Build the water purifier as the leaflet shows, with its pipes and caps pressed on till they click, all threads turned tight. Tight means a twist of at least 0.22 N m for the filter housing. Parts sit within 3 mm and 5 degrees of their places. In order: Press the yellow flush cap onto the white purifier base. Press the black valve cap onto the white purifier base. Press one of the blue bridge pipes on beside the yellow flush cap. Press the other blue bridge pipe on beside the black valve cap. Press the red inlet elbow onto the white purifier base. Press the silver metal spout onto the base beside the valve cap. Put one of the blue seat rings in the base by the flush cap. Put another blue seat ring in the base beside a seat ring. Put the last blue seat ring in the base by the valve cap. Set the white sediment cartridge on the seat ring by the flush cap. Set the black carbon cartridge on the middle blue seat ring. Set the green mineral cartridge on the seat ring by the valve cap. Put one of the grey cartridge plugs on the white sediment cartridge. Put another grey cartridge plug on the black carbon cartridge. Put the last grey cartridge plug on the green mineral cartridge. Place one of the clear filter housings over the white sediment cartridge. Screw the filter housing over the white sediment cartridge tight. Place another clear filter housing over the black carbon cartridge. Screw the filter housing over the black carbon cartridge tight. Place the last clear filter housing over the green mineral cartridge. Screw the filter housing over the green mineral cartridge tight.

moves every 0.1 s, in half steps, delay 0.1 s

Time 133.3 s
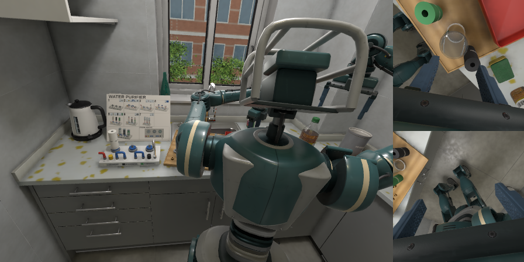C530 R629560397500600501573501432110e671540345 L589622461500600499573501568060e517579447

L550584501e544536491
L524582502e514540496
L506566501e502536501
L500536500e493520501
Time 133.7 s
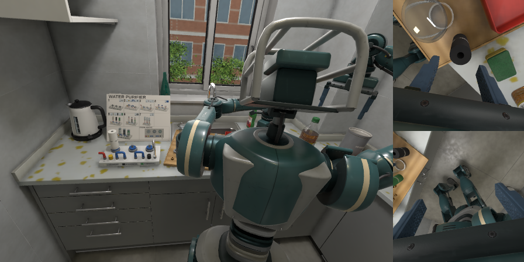C530 R629560397500600501573501432110e671540345 L596636461500600499573501568060e523586445

L499512502e493506501
Le496496500
L500500500
hold
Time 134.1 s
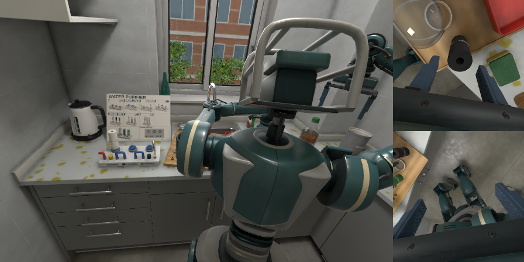C530 R629560397500600501573501432110e671540345 L596639461500600500573500568060e523586446

hold
hold
Re504492500 L499516502
L498534503
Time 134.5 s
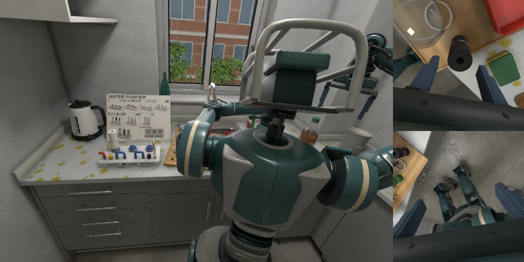C530 R629560397500600501573501432110e671539345 L596640461500600500573500568060e523586446

L498544503
L501544503
L502532501
L500522500
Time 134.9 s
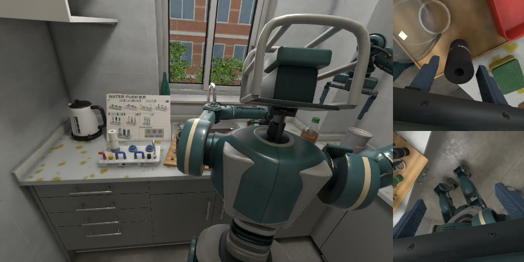C530 R629560397500600501573501432110e671539345 L596649461500600500573500568060e523591445

L500510500
hold
hold
L500500500499500497470
hold
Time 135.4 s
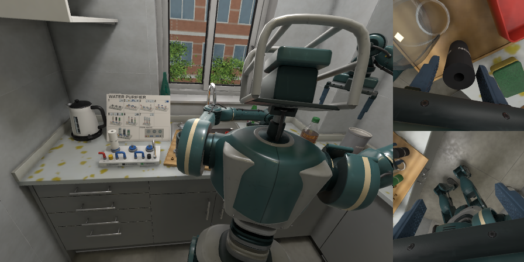C530 R629560397500600501573501432110e671539345 L596650461501600499573500568059e523591445

L500500500500500500500
hold
hold
hold
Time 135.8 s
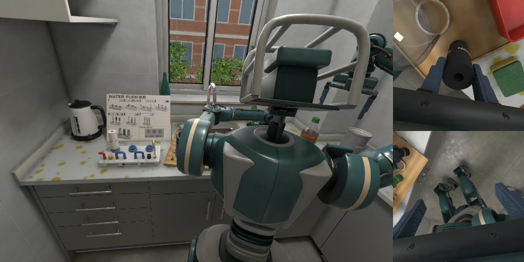C530 R629560397500600501573501432110e671539345 L596650461501600499573500568041e523592445

hold
hold
L498476499
L497448501
L499420502
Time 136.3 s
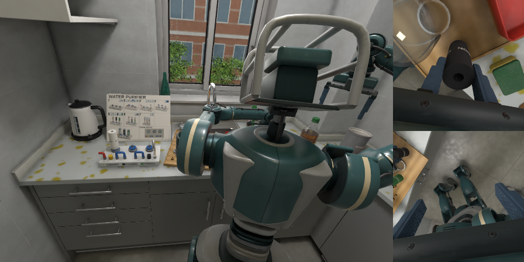C530 R629560397500600501573501432110e671539345 L595643462501600499573500568041e522589446

L500402500e503446499
L500390500e506438497
L498390499e506442494
L488392500e498446495
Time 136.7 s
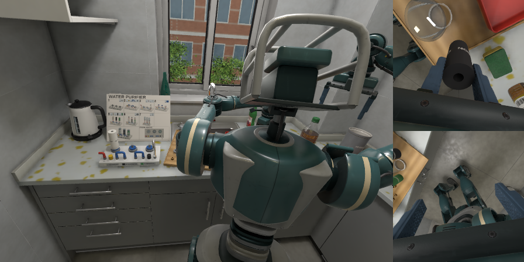C530 R629560397500600501573501432110e671539345 L595620461501600499573500568041e523578445

L474400501e488450498
L443424502e452464507
L416450503e420476515
L398480506e398476514
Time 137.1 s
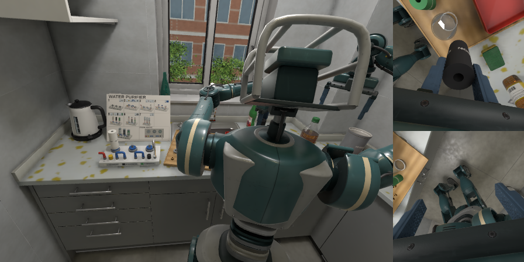C530 R629560397500600501573501432110e671539345 L585606462502600500573499568041e513569446

L390502507499500502500e389486509
L390512504e392502503
L390514504
L387514505
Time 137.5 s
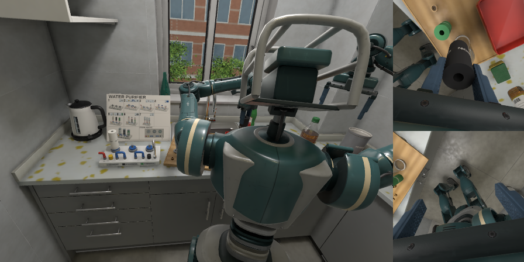C530 R629560397500600501573501432110e671539345 L562607462501600500573499568041e490569447

L389514506
L389514506
L390512507
L389512506e407512461
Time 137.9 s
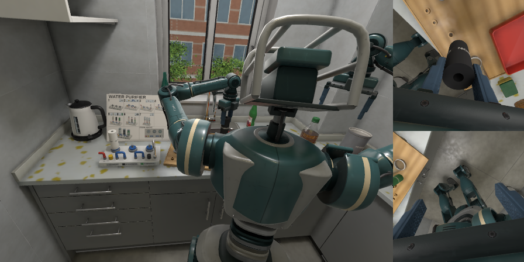C530 R629560397500600501573501432110e671539345 L535610464501600500573499568041e468573442

L390512504
L390512504
L391512505
L391512505
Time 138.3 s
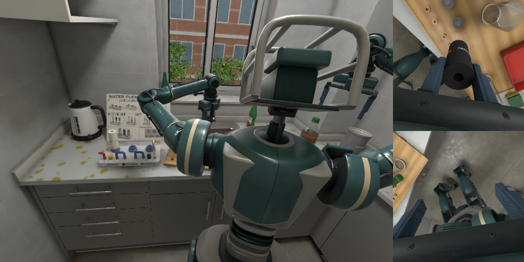C530 R629560397500600501573501432110e671539345 L512613464501600500573499568041e450577431

L391512505
L389512506
L389512506
L389512506
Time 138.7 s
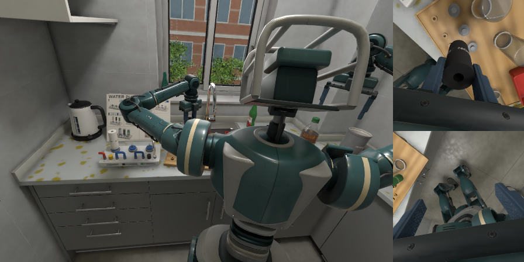C530 R629560397500600501573501432110e671539345 L488616465501600500573499568041e436581418

L389510506
L390510504
L390512504
L391512505
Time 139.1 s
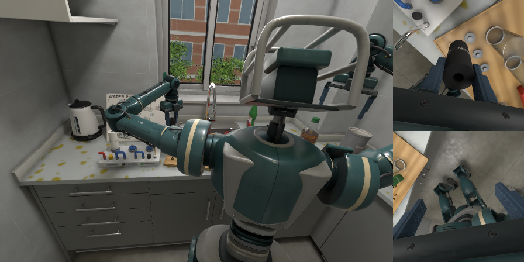C530 R629560397500600501573501432110e671539345 L467618466501600500573499568041e428584405

L390512507
L391512505
L391514505
L391518505
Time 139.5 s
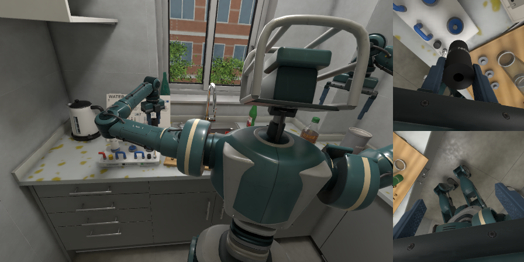C530 R629560397500600501573501432110e671539345 L444621466501600500573499568041e425585397

L391524505
L396534505
L405542506
L432546503
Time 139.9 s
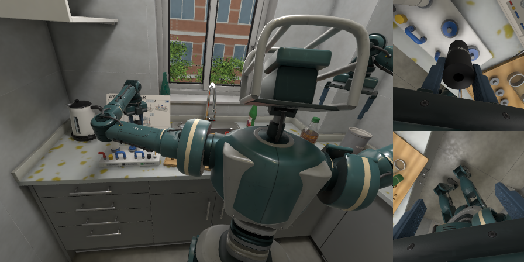C530 R629560397500600501573501432110e671539345 L420629467501600500573499568041e424585394

L462546502
L486530501
hold
hold
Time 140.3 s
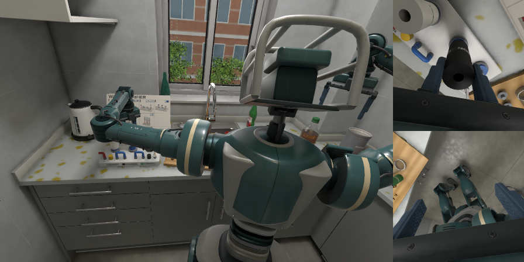C530 R629560397500600501573501432110e671539345 L416634467500600501573499568041e424585393

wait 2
L503512499
L503526499
L503532499498500499500
L500528500
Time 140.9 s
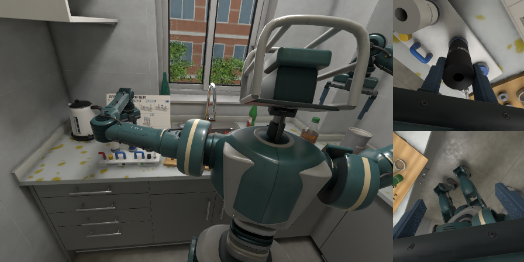C530 R629560397500600501573501432110e671539345 L417638467500600500573500568041e424585393

L500516500
hold
hold
hold
